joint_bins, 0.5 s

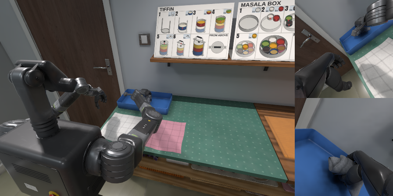R joints 76 5 -72 46 15 -45 61, 776 -46 816, 39 0 -92, 92 0 39, 21, tips 15 30 124, 21 66 125, 4 65 125, -13 60 122, -28 61 110. L joints 61 33 -39 118 39 -106 48, 506 161 922, 0 0 -100, -100 2 0, 60, tips 15 -9 124, 21 -84 126, 4 -84 125, -12 -85 122, -28 -87 109. Torso joints 216. Base. Camera -196 -424 1509, 78 29 -55, 30 -95 -7

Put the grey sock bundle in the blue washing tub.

128 128 128 128 128 128 128 164 128 109 129 128 145 128 128 145 128 128 149 128 128 148 129 135 134 119 128 135 133 135 173 128 130 128 128 127 128 128 126 128 128 126 128 128 126 128 128 128 128 128
